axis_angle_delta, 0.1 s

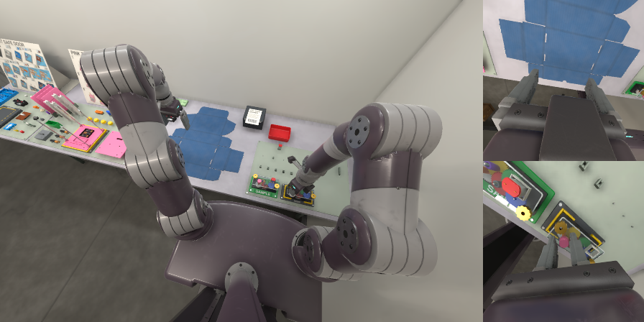R 298 -153 69, -2 0 -100, 77 -64 -1, 26. L 417 417 212, 0 0 -100, 0 -100 0, 94. Base. Camera 6 17 751, 48 12 -87, 24 -97 0

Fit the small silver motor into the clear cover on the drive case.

right position: 0.0 -0.1 0.7; rotation: -0.56 0.83 0.00 0.1; gripper: 2.9
left position: 0.0 0.0 0.0; rotation: 0.62 -0.78 0.01 0.1
base: 0.0 0.0 0.0
